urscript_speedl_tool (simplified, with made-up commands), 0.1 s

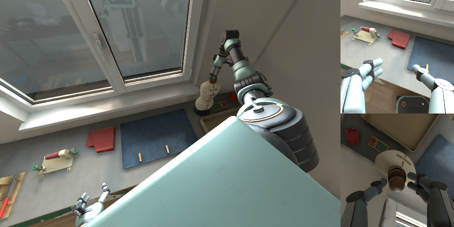R 303 510 653, 0 100 0, -62 0 -79, 44, tips 0 -31 146, 12 30 147, -12 30 146. L -343 633 -3, -42 63 65, 84 -1 55, 63, tips 0 41 145, 12 -39 146, -12 -40 146. Base. Head -35 56. Camera 905, 0 83 56, 100 0 0

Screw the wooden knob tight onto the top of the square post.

right: speedl(in_tool([0.001, 0.004, -0.001, 0.00, 0.00, 0.00]), a=5)
right: rq_move(168)
right: set_thumb([0.000, 0.000, 0.000])
right: set_index([0.000, 0.000, 0.000])
right: set_middle([0.000, 0.000, 0.000])
left: speedl(in_tool([0.000, 0.000, 0.000, 0.00, 0.00, 0.00]), a=5)
left: rq_move(127)
left: set_thumb([0.000, 0.000, 0.000])
left: set_index([0.000, 0.000, 0.000])
left: set_middle([0.000, 0.000, 0.000])
set_base([0.000, 0.000, 0.00])
set_head([0.00, 0.00])
